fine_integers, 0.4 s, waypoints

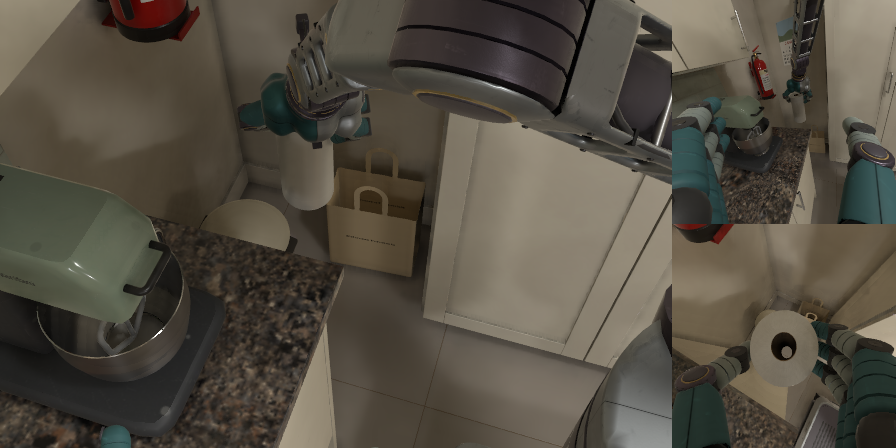R 688 -417 1068, 32 -50 -80, -88 -48 -5, 93, tips 0 -61 232, 37 53 235, 0 61 234, -37 56 235. L 495 222 1293, 38 -92 -7, -91 -36 -22, 202, tips 0 120 232, 37 -117 234, 0 -117 234, -37 -117 234. Camera 331 395 1968, 21 -55 -81, -95 -31 -3
68849,-41696,106799,23509,-14220,8128,9346,0,-6053,23187,3685,5298,23501,0,6123,23440,-3685,5573,23473,49452,22178,129271,14734,-12473,15946,20170,0,11951,23182,3685,-11689,23449,0,-11688,23449,-3685,-11688,23449

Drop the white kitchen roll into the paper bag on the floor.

71651,-52644,94670,21417,-16443,7612,7898,0,-5206,23089,3685,4696,23433,0,5729,23414,-3685,5318,23441,49431,22144,129280,14689,-12495,15940,20170,0,11957,23179,3685,-11692,23447,0,-11692,23447,-3685,-11692,23447
